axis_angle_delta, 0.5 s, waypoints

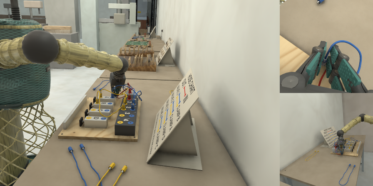R 618 -74 55, -18 55 -82, 95 30 0, 12. Base. Camera 746 -1374 501, 2 94 -33, 100 -1 3

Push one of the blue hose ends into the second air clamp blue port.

position: 0.2 -1.7 4.9; rotation: -0.27 0.01 -0.96 4.0; gripper: 0.7
base: 0.0 0.0 -0.1
